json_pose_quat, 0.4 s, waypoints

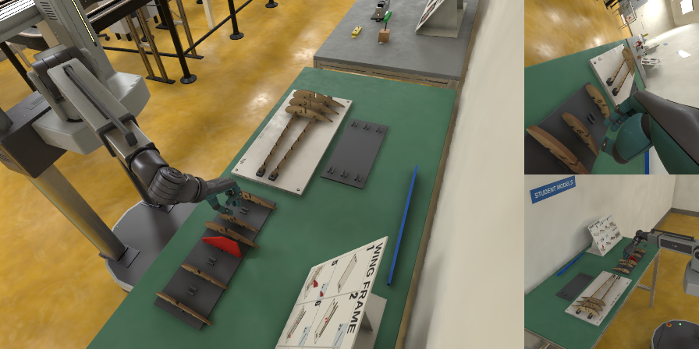R 634 -113 70, 41 -2 -91, 6 100 1, 17, tips 15 32 122, 24 64 123, 6 64 123, -8 31 79, -18 32 70. Base. Camera 1014 -538 794, -36 57 -74, 90 41 -12
{"arm": {"position": [0.634, -0.113, 0.070], "rotation": [0.207, 0.029, 0.978, -0.003], "gripper": 0.017, "thumb": [0.015, 0.032, 0.122], "index": [0.024, 0.064, 0.123], "middle": [0.006, 0.064, 0.123], "ring": [-0.008, 0.031, 0.079], "little": [-0.018, 0.032, 0.070]}, "base": [0.000, 0.000, 0.000]}

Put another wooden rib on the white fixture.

{"arm": {"position": [0.632, -0.162, 0.062], "rotation": [0.207, 0.028, 0.978, -0.011], "middle": [0.006, 0.063, 0.122], "ring": [-0.009, 0.031, 0.078], "little": [-0.018, 0.033, 0.070]}}
